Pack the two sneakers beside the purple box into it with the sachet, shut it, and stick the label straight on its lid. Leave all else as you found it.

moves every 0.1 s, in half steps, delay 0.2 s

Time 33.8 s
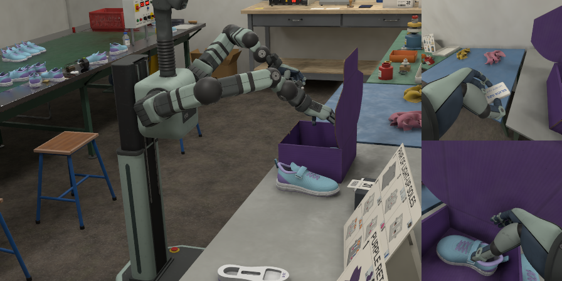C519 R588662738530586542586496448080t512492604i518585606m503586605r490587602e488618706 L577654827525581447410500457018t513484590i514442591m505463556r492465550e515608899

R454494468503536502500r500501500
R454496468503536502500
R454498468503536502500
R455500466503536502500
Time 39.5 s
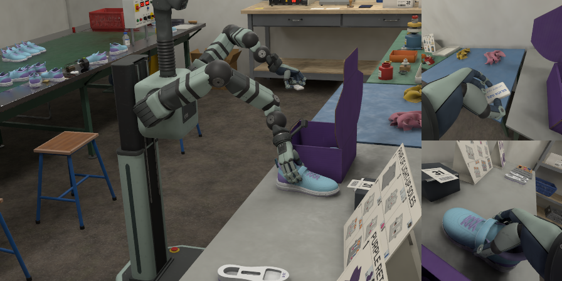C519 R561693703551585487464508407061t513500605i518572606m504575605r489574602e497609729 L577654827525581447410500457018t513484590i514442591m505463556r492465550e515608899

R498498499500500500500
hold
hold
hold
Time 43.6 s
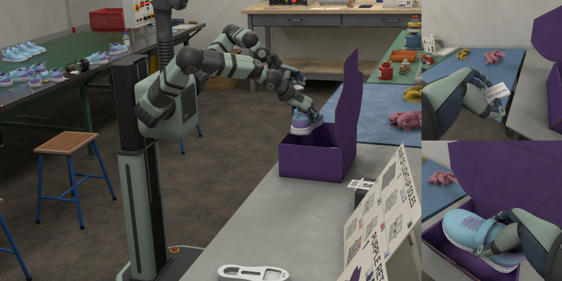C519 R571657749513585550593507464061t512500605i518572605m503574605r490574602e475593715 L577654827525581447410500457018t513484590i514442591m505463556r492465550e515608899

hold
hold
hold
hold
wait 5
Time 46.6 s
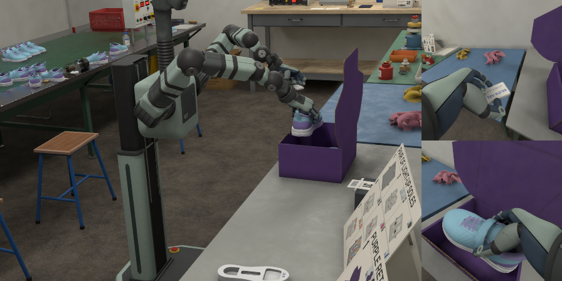C519 R572659749510585551595507469061t512500605i518572605m503574605r490574602e476595714 L577654827525581447410500457018t513484590i514442591m505463556r492465550e515608899

R497570501e526536486
R498570499
R498570499
R497570498t500532497i499483498r501493500
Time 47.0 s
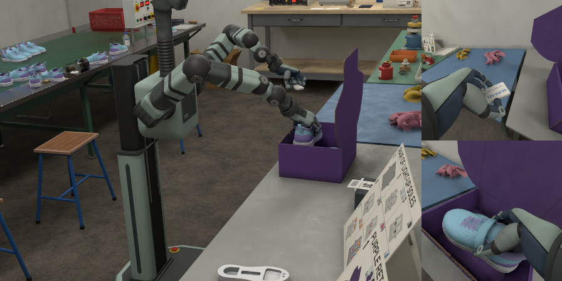C519 R572672749507586551596508474061t512500605i518572605m503574605r490574602e481601711 L577654827525581447410500457018t513484590i514442591m505463556r492465550e515608899

R496562500
R496552500
R498538499
R498528499
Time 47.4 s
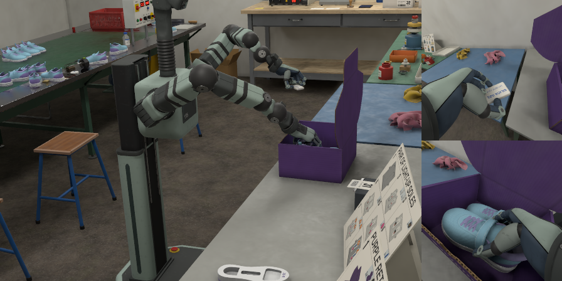C519 R572687749507585552596508474061t512499605i517572605m503574605r490573602e485608710 L577654827525581447410500457018t513484590i514442591m505463556r492465550e515608899

R497522501
R497524501t500526500i500488500m500495499r500496500
R500524500t499509501i500496500m500498500r500499500
Rt499500500i499500500m500501500r500501500
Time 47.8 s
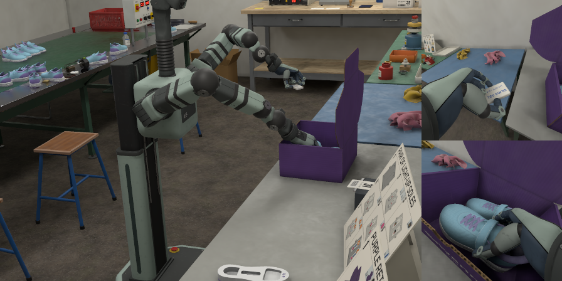C519 R572691748509585552596505474061t512498605i517571605m504573605r490572602e487611709 L576654827525581447410500457018t513484590i514442591m505463556r492465550e515608899

R500522500t499500500i499501500
Ri500501500m499502500r500502500
Rt498502501i500502500m499502500r500502500
Rt498501501i500503500m499504500r500504500
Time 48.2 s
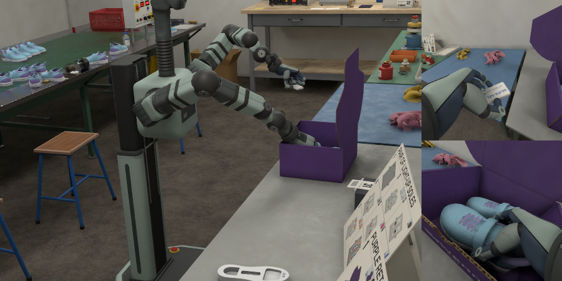C519 R572693749509585551596506474066t514494604i517572605m505573605r490573602e488612710 L577654827525581447410500457018t513484590i514442591m505463556r492465550e515608899

Rt498498500i500510500m498510500r500509500
Rt499498499i500511500m498513500r499509500
Rt500498499i501509500m497512499r499507500
Ri501503500m497508499
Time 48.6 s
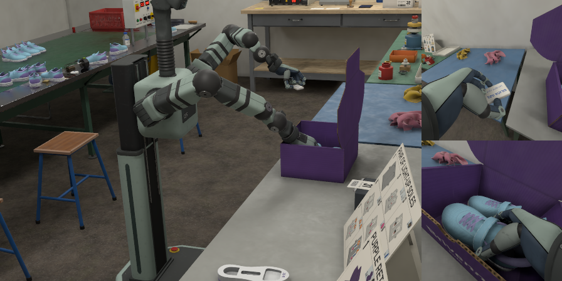C519 R572693749508585551596507475074t512491604i517577605m505578605r490579602e488612710 L577654827525581447410500457018t513484590i514442591m505463556r492465550e515608899

R498498496t501499500
hold
Rm499500500
Rm499499500
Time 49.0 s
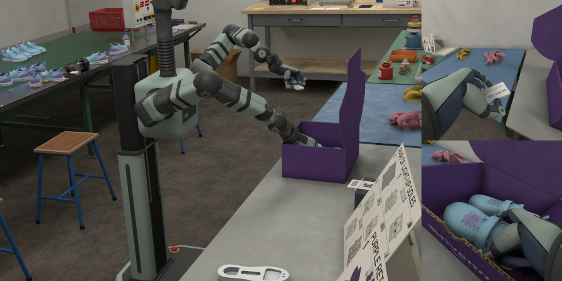C519 R573694749507586551596507474081t512490603i518585605m503590605r489585602e488613710 L577654827525581447410500457018t513484590i514442591m505463556r492465550e515608899

Rm500498500
Rm500497500
hold
Rm500498500
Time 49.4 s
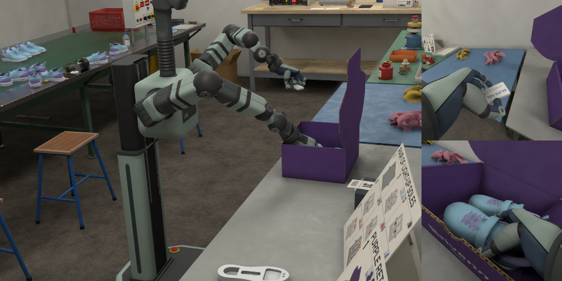C519 R572694749507585551596507474081t513490603i518585605m502589605r489585602e488612710 L577654827525581447410500457018t513484590i514442591m505463556r492465550e515608899

Rm500498500
hold
hold
Rm501500500
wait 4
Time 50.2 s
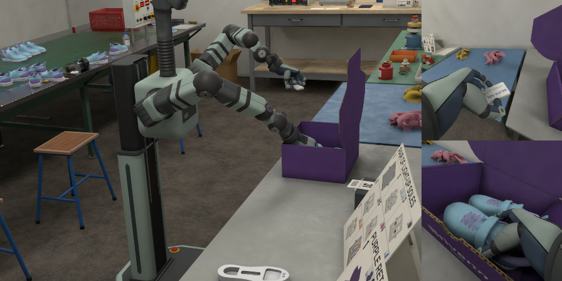C519 R572694748507585552596508474081t513490603i518585605m504585605r489585602e488612710 L577654827525581447410500457018t513484590i514442591m505463556r492465550e515608899

hold
hold
hold
hold
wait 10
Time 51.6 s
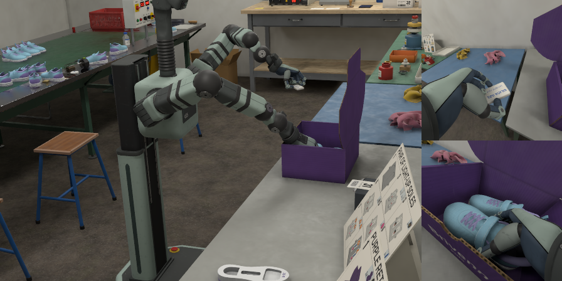C519 R572694748507585552596508474081t513490603i518585605m504585605r489585602e488612710 L577654827525581447410500457018t513484590i514442591m505463556r492465550e515608899

Rt500499499
hold
Rt500499500
Rt500501501
hold
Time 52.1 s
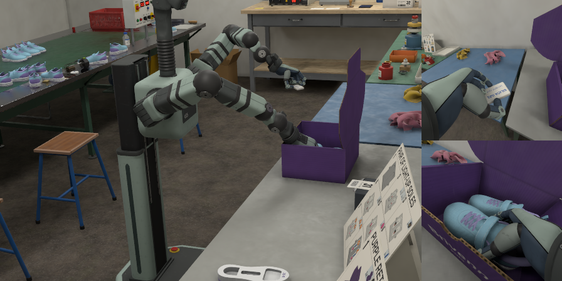C519 R572694748507585552596508474081t513489603i518585605m504585605r489585602e488612710 L577654827525581447410500457018t513484590i514442591m505463556r492465550e515608899

Rt500507501i500498500m500498500r500499500 L498498496
R498492499t500506502i500500501m500500501r500496500 L500500486
R498486499t500516504i500494502m500497501 L503504469502500501500
R500476500t501527504i499488503m500494501 L509508442503500502500
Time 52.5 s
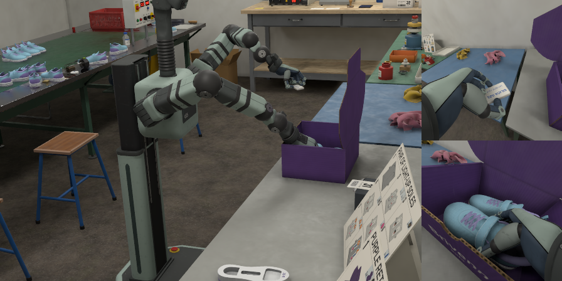C519 R572694748507585552596508474081t513491603i518584605m504585605r489585602e488612710 L577654827525581447410500457018t513484590i514442591m505463556r492465550e515607899

R500462500t501533501i499482502m500491500 L512510415503500502500
R499436497i499483502 L513512402504500500500
R498412496t502526499i500483501m500491500r500497500 L514512397506500502500
R497396498t502524499i500482501r500494501 L514512397505502503500
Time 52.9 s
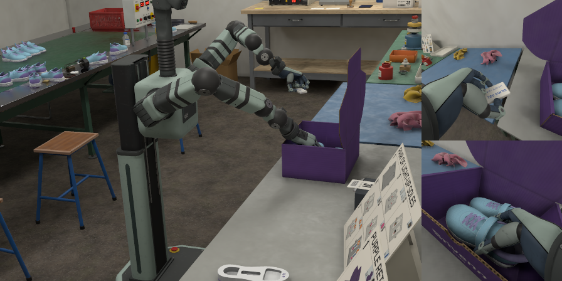C519 R573689749507585552596508474064t512504607i517580607m503582606r489582602e487610710 L579656816524582448410499457018t513484590i514442591m505463556r492465550e520601887

R498390496 L514512400503502502500e529498388
R498396484500504496500t501526499i500484501r500494500 L514514400504500500500e525508388
R497410465501506491500 L516514401504500500500t501499499i501503499m500500501r500500501
R496422436501510487500 L515512398505500503500t501498499
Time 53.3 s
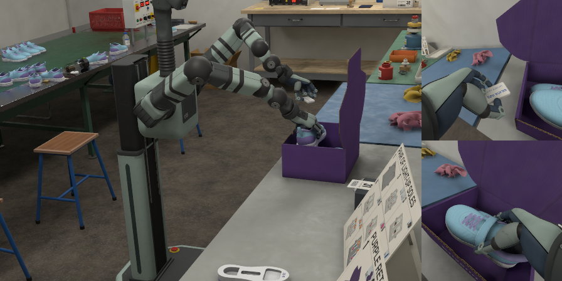C519 R573669748507585551596507474064t513503607i517579607m503581606r489581603e480600712 L583659794522585452409499458018t513484590i514442591m505463556r492465550e527596863

R495432416503514485500 L515512398505500503500i501504499m500500499r500500499
R492440409504514483500 L514518404504500500500t500497499i500505499r500499498
R493442407502514482500 L512526418504500500500m500500498
R493440407502516482500 L509540442m500499498r500499498
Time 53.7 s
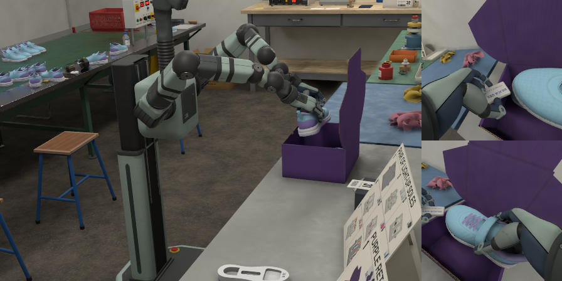C519 R573652735518584551594500467064t513503607i517579607m503581606r489580602e471596708 L587662772520587455410499457018t514483590i515442592m505463556r492465550e529599839

R493440410503516481500t499528499e467514467 L505556463
R494440413503516481500 L503570485
R495440411502516482500 L502578497500500500500t500500499i501504499
R493440410502514482500 L499578502i500502499m500500501r500501501
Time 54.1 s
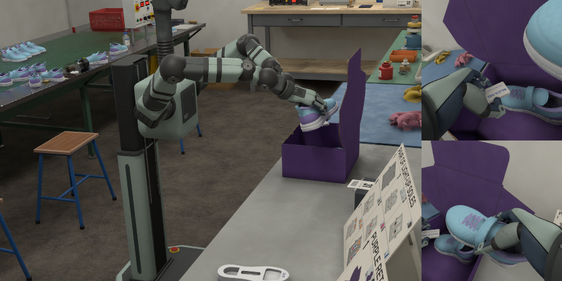C519 R573640715535579551589488457064t513503607i517579607m503581606r489580602e462597701 L590671758520588457409500458017t514482590i514442592m505462554r492464547e528607823

R497442412502514482500 L498570503m500501502r500501502
R505452418502514482500 L498552503t499500500r500501503
R520466428501514484500 L498534503m500500502
R540482442501512487500 L501520503
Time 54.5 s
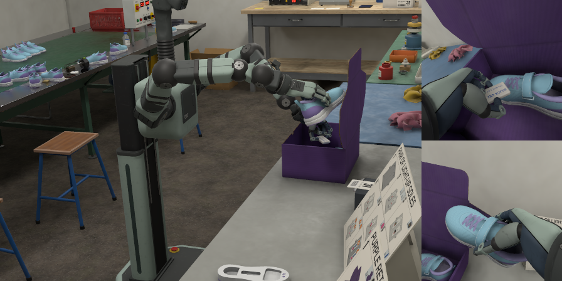C519 R573627695550572547582478447064t512503606i517579607m503581606r489581602e457599697 L590687757520588458409500458018t514483590i514442592m505463555r492465548e532615820

R555496459501508491500 L501512503m500500501
R548502474500504493500 L500504504i500501500m500501500
R533502486500504496500 L498500503t501500500i500499500m500500499r500500499
R513500494 Lt500501500m500500499
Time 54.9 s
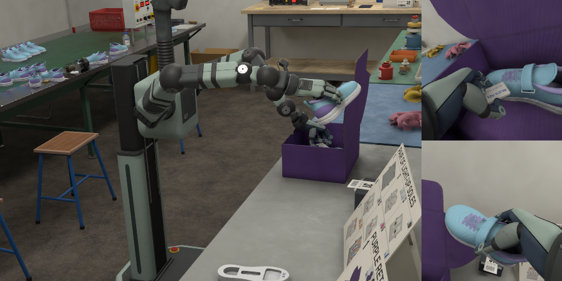C519 R582623682560567544575472440064t512503606i517579607m503581606r489581602e465603697 L590693757520588458409500458019t513484590i514442592m505463557r492465550e533618819

Li500499500
Lt500502500i500499500
Lt499504500i499497500
Lt499507501i499492500m500500502r500500502
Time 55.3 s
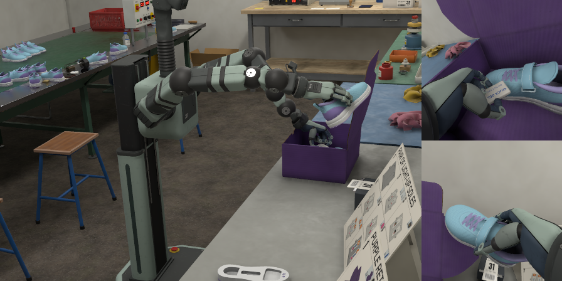C519 R586624679562565543574471439064t512503606i517579607m503581606r489581602e470606698 L590693757520588457409500458020t513485590i514440592m505463556r492465549e533618819

Lt499505500i499493499m500500504r500501504
Rt501527499i500485501r500494501 Lt500502500m500500505r500501504
R498496506498500499500 Lt500499500m500500504r500501504
hold
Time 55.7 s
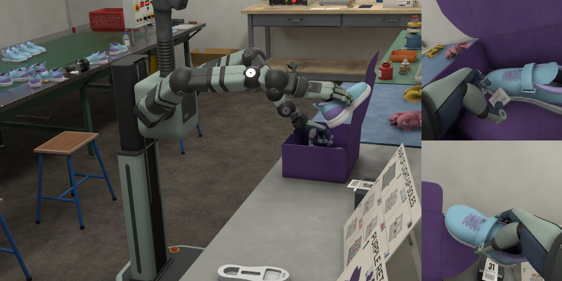C519 R586624679562565543574471439064t512503606i517579607m503581606r489581602e470606698 L590693757520588458409500458030t513491591i513434592m505463558r492466551e533618819

hold
Lm500500501
hold
L498492503
L498478503
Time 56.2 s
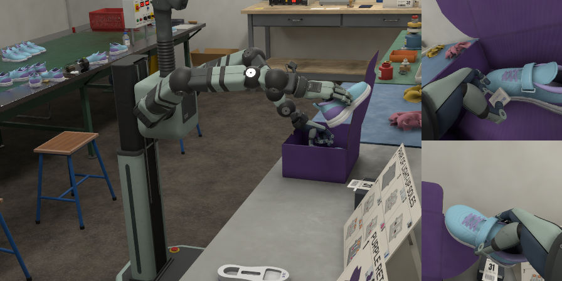C519 R586624679562565543573470439064t512503606i517578607m503581606r489580602e470606698 L590693757520588458409500458029t512490591i513432591m505463562r492467555e533618819

L498454503
L498428503
L497410505
L497404508e486462515
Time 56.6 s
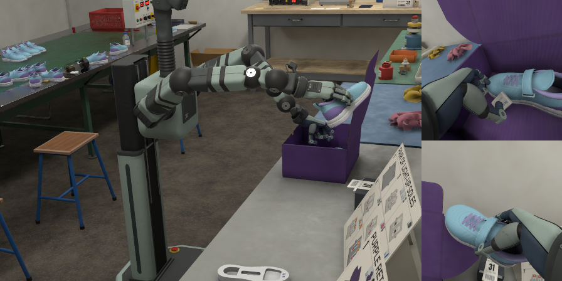C519 R587624679562565543573470439064t512503606i517578607m503581606r489580602e470606698 L590686757520588458409500458029t512490591i513432591m505463562r492467555e532616820

L495408518498502499500
L493418536498506496500
L488428559496510495500
L483438582494512494500
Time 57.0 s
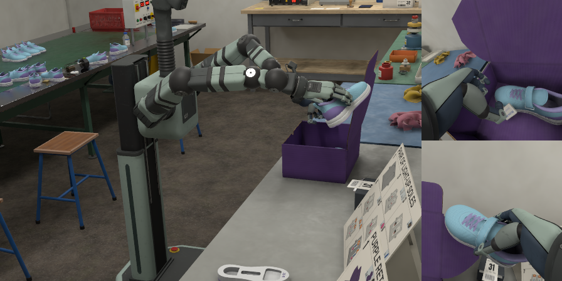C519 R586624679562565543574470439064t512502606i517578607m503580606r489580602e470606698 L590667760520588457409500458029t512490591i513432591m505463562r492467555e529606825

L482448595494514491500
L481450600494514491500
L481452597494514491500
L481454592493514493500
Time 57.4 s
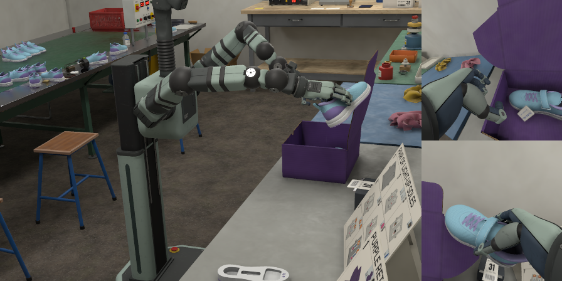C519 R586624680562565543574470439064t512502606i517578607m503581606r489580602e470606698 L586654776521585451406504467029t512490591i513432591m505463562r492467555e528596846

L485462578494512494500
L489472557496508495500
L494484532
hold
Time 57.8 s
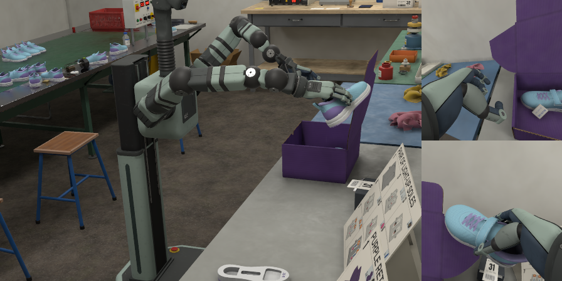C519 R586624680562565543573470439064t512503606i517578607m503581606r489580602e470606698 L583645794520581446403508475029t512490591i513432591m505463562r492467555e523595872

hold
L497500501
hold
R492496505 L498498506i500499500
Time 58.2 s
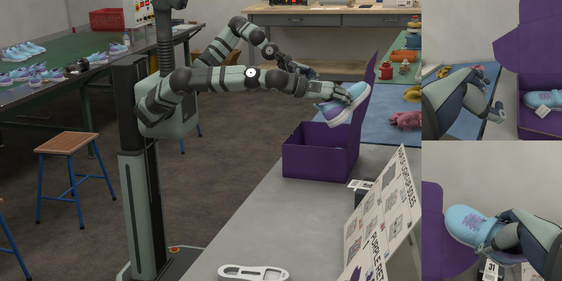C519 R587624680562565543574470439064t512502606i517578607m503580606r489580602e470606698 L583644796520581445403508476029t512490591i513432591m505463562r492467555e522596876

R487496506 L502500511503496502500
R474496507 L504506519508490503500
R460496510 L507512530512482503500
R451498516501500503500 L511514538516478505500e506494473
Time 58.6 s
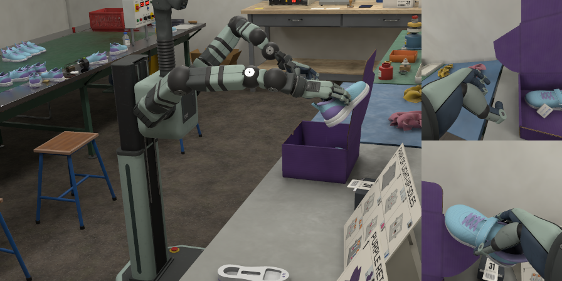C519 R585624680562565543573470439064t512503606i517578607m503580606r489580602e468605697 L583645798521582447404508474030t512490591i513432591m505463562r492467555e521595876

R449502527501498506500 L512516541517476506500
R454514539501496510500 L513518542517476506500
R459528552502494516500 L515518543517474506500e495482456
R462538563501492520500 L513518542517474506500e489476450
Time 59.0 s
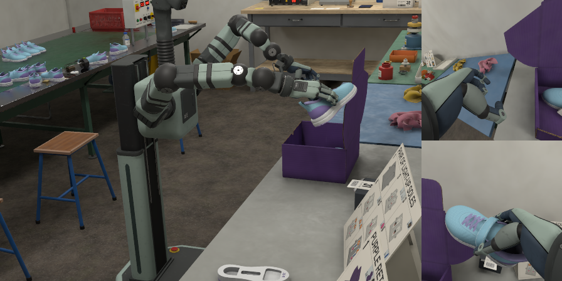C519 R575624684560567544575472440064t512503606i517578607m503580606r489580602e458602695 L586649806525589461409508460030t512490591i513431591m505463562r492467555e522594872

R461542568502492523500 L513516542517476506500e489478447
R463542569502492523500t501526499i500486501 L515516543519476507500e493484448
R463542569502492523500 L515518543519476507500e495490445
R463544569502490523500 L515518543517474506500e497494441
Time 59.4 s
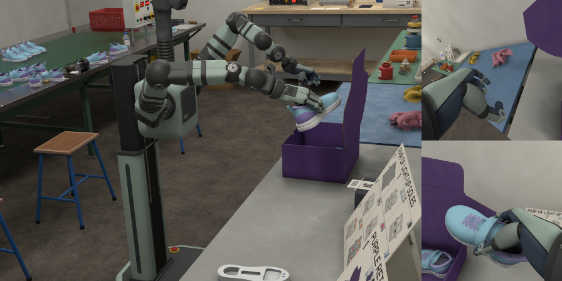C519 R567633697548574547581484443064t512503606i517578607m503580606r489580602e452599695 L589653815525594477417509445030t512490591i513431591m505463562r492467555e520589863

R463544569502490523500t500527498i500486500m500491499 L515518543517474506500e500498441
R468542568502492523500 L513518542517476506500e503504440
R479542565504492524500 L513518542517476506500e506510439
R496544562503490525500 L515518543517476506500e508516439
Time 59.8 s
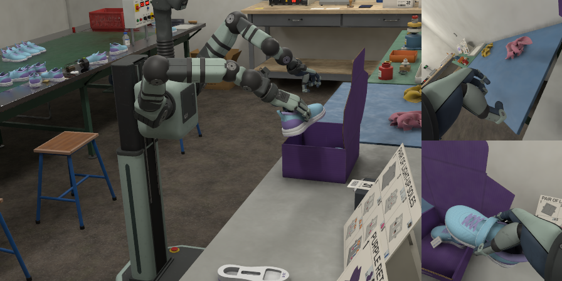C519 R558643711531580551586499448064t512502606i517578607m503580606r489580602e450596697 L593657824523597494428513432030t512490591i513431591m505463562r492467555e519587851

R515544557502488530500t501529497i501485500m500491500 L516518541517476506500e511520438
R525536547503490525500 L513516535516480505500e510522447
R522524533503494518500 L508510524511486502500e508518462
R510512518501496510500 L500504514506492502500e503512476
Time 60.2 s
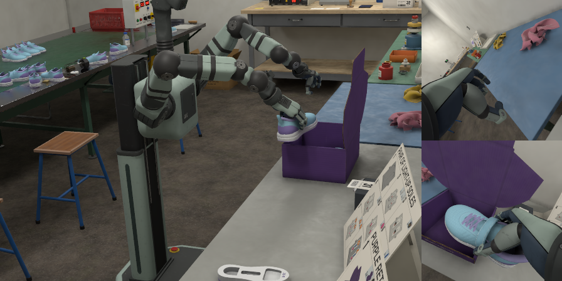C519 R558653724511583554587518455064t512502606i518578606m503580606r489580602e458594702 L596660833518598510439519423030t512490591i513431591m505463562r492467555e520590839

R502502508
R498496503 L496498502
hold
hold
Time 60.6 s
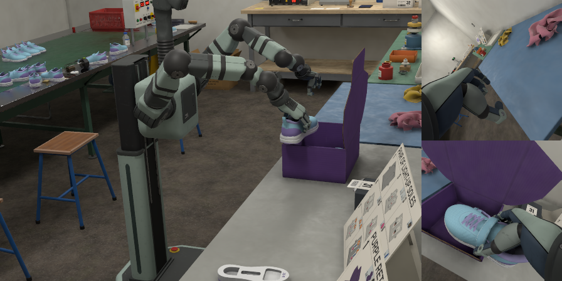C519 R560656727504584555587524457064t512502606i518578606m503580606r489580602e465594706 L597662836516598515443522421030t512490591i513431591m505463562r492467555e520592834

hold
hold
L497500501
hold
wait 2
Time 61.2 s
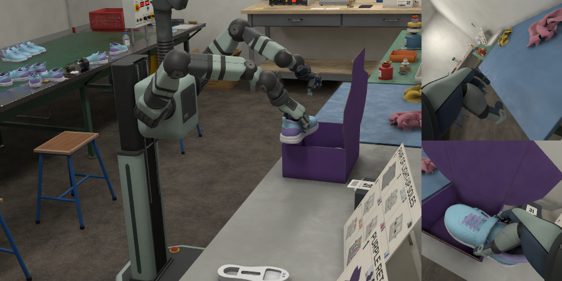C519 R560656727504584555587523457064t512502606i518578606m503580606r489580602e465594706 L597662836516598515443522421030t512490591i513431591m505463562r492467555e521592834

B500497499
B502489497
B504477494
B506464491
B508453488
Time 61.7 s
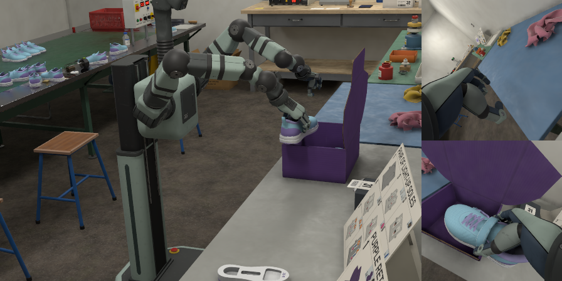C519 R560655725505584554587523456064t512502606i518578606m503580606r489580602e465594704 L597662833516598514443521421030t512490591i513431591m505463562r492467555e520592832

B510446486
B510442485
B510439485
B510440485
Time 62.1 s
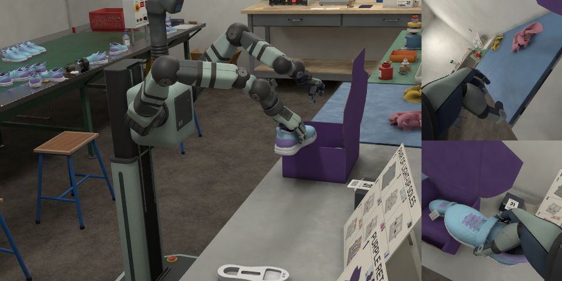C519 R553656698507584555585523453064t512502606i518578606m503580606r489580602e458594685 L594662805517598514440522423030t512490591i513431591m505463562r492467555e518592810

B510443485
B509448486
B507457489
B505467492
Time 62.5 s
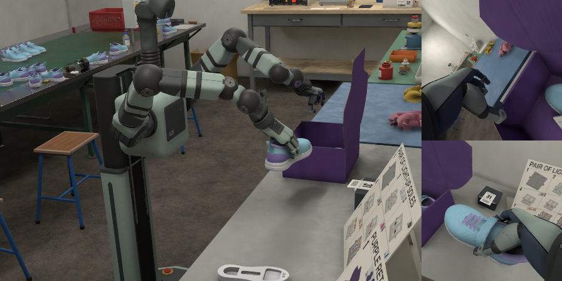C519 R543656668509584554583523450064t512502606i518578606m503580606r489580602e448594659 L589662773517598514436522426030t512490591i513431591m505463562r492467555e513592782

B504479495
Rt500528497i500485500r501494501
hold
hold
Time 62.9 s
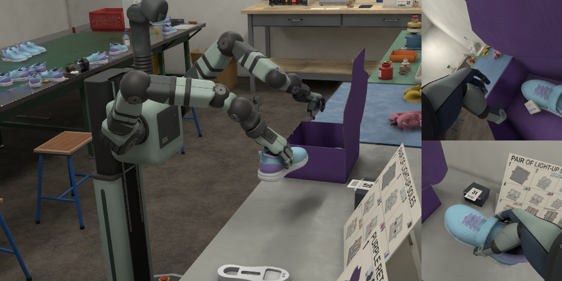C519 R537656653511583554582523448064t512502606i518578606m503580606r489580602e441594644 L585662757518597513435522427030t512490591i513431591m505463562r492467555e510592765

Rr500495501
hold
hold
Rr500496500
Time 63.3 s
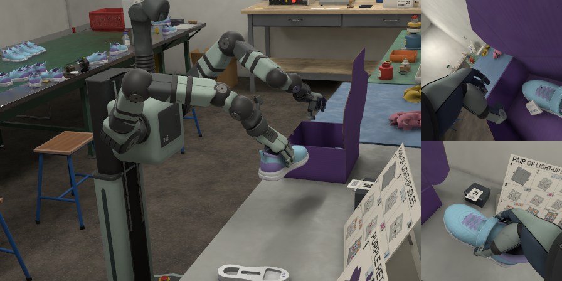C519 R538656654510584554582523448064t512502605i518578606m503580606r489580603e441594644 L586662759518598513435521427030t512490591i513431591m505463562r492467555e510592765

hold
hold
L501526503
L503552502
